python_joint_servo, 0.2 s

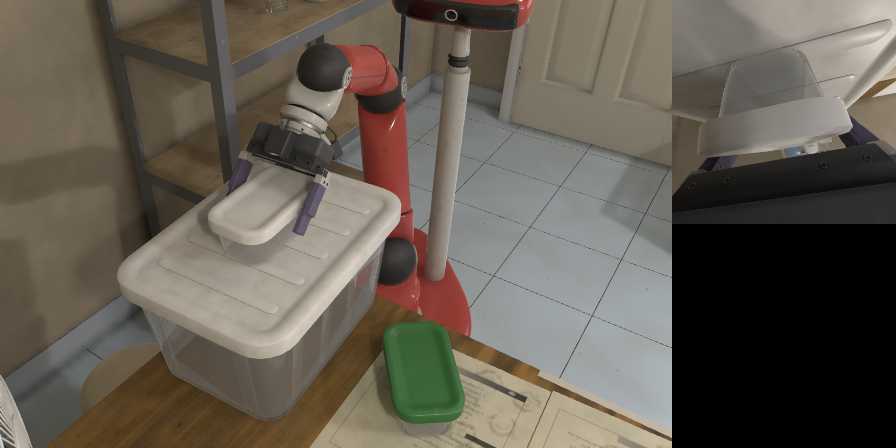R joints 1 -19 -26 85 -18 65 12, 363 -274 238, 55 -48 -68, 65 76 0, 110. Torso joints 142. Camera 1093 -298 761, -79 14 -60, 17 98 -1
arm.servo_j([0.020, -0.326, -0.446, 1.488, -0.319, 1.141, 0.217])
arm.gripper.move(0.110)
torso.move(0.142)

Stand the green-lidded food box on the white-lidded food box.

arm.servo_j([0.003, -0.335, -0.454, 1.504, -0.333, 1.133, 0.228])
torso.move(0.160)
